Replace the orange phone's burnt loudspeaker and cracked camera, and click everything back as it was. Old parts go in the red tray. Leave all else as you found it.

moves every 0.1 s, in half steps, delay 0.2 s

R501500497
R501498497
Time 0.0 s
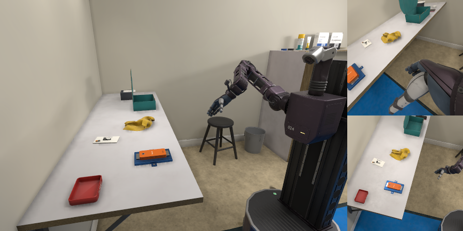C520 R557587492456566439451539578080t513490603i518589604m503590605r489590602l476588586e615536559

R501490497e501494502
R502482499e501484502
R502474499e499476503
R502466499e499468503
R499458498e501460502
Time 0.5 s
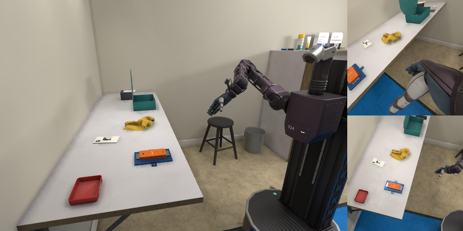C520 R557585492456566439451539578080t513490603i518589604m503590605r489590602l476588586e615534559

R501452497e503456501
R501446497e506456501
R502448499e504458502
R501452497e501458502
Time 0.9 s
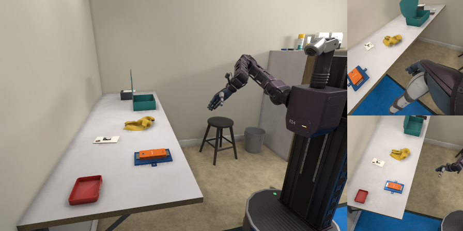C520 R556576492456566439451540578080t513490603i518589604m503590605r489590602l476588586e615526559

R501456497e499458503
R501456497e499458503
R502456499e501458502
R502458499e501460502
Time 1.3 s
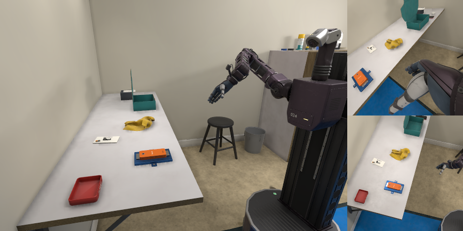C520 R557566492456566439451539578080t513490603i518589604m503590605r489590602l476588586e615517559

R501456497e501460502
R501458497e500460500
R501460497e498460501
R501456497e499458503
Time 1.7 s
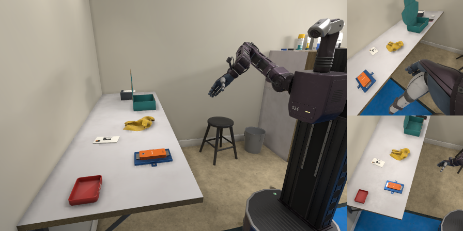C520 R557557492456566439451540578080t513490603i518589604m503590605r489590602l476588586e616508559

R501454497e499458503
R502454499e501458502
R502458499e501458502
R501456497e501458502
